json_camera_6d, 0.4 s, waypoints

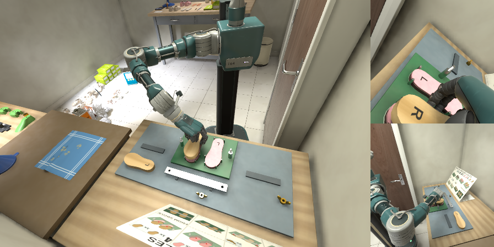R 46 69 751, 15 74 66, 91 15 -38, 42, tips 15 16 124, 23 73 125, 7 73 126, -10 42 56, -22 42 51. Base. Camera 647, -12 -71 -70
{"arm": {"position": [0.046, 0.069, 0.751], "rotation": [0.384, -0.659, 0.646, 0.910, 0.153, -0.384], "gripper": 0.042, "thumb": [0.015, 0.016, 0.124], "index": [0.023, 0.073, 0.125], "middle": [0.007, 0.073, 0.126], "ring": [-0.010, 0.042, 0.056], "little": [-0.022, 0.042, 0.051]}, "base": [0.000, 0.000, 0.000]}

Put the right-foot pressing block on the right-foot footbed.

{"arm": {"position": [0.047, 0.074, 0.757], "rotation": [0.390, -0.656, 0.647, 0.908, 0.159, -0.386], "gripper": 0.027, "thumb": [0.016, 0.038, 0.120], "index": [0.022, 0.062, 0.123], "middle": [0.006, 0.062, 0.123], "ring": [-0.011, 0.042, 0.056], "little": [-0.021, 0.042, 0.051]}, "base": [0.000, 0.000, 0.000]}
